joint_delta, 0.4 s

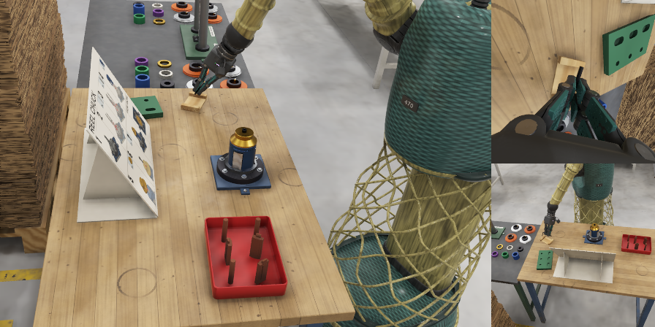R joints 135 -7 -36 130 -48 23 -12, 585 -522 73, 36 -33 -87, 62 -61 49, 5. Torso joints 602. Camera 1306 867 906, -45 -67 -58, -86 50 10

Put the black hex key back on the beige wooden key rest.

R482491495499516514493495
